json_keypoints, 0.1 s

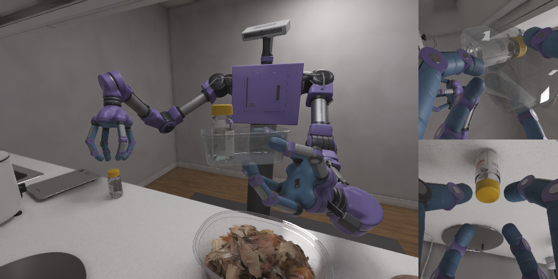R 630 -506 153, 32 14 -94, 34 91 25, 61, tips 0 -40 179, 40 0 179, 0 40 179, -40 0 179. L 789 -3 245, 31 -81 50, 53 58 61, 67, tips 0 67 179, 19 0 173, 0 -20 174, -62 -3 179. Camera 1155 16 380, -93 -28 -25, -28 96 -1
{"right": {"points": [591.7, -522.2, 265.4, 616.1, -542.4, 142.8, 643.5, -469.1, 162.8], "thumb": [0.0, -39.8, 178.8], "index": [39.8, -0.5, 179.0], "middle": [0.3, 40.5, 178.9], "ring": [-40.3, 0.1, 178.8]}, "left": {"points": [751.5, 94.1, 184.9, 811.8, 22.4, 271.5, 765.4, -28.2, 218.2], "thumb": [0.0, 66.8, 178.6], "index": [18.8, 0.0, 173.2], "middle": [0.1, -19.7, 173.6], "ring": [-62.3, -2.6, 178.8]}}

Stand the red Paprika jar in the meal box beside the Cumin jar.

{"right": {"points": [594.5, -521.9, 254.4, 618.7, -542.0, 131.8, 646.2, -468.9, 151.8], "thumb": [0.0, -39.1, 178.8], "index": [39.1, -0.5, 178.9], "middle": [0.3, 40.6, 178.9], "ring": [-40.4, 0.1, 178.7]}, "left": {"points": [751.4, 93.7, 185.2, 807.6, 17.8, 267.4, 769.4, -24.2, 223.5], "thumb": [0.0, 57.2, 177.1], "index": [19.3, 0.0, 173.3], "middle": [-1.3, -18.1, 172.7], "ring": [-48.2, 6.6, 176.5]}}
